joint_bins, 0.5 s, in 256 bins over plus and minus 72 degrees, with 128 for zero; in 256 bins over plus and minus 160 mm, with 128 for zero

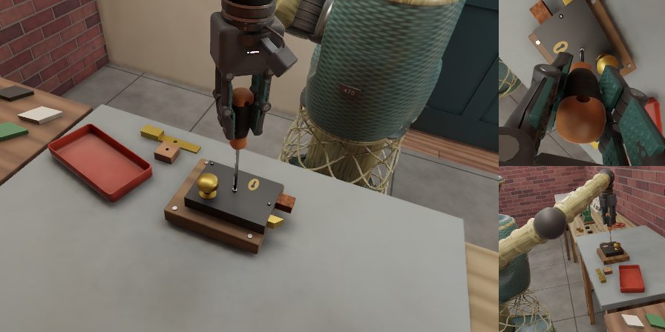R joints 120 31 84 91 -64 -99 -167, 731 -57 217, 1 1 -100, 74 -67 0, 30. Torso joints 435. Camera 1107 143 540, -65 -30 -70, -49 87 8

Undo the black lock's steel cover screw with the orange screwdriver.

131 129 127 128 130 127 135 2 128
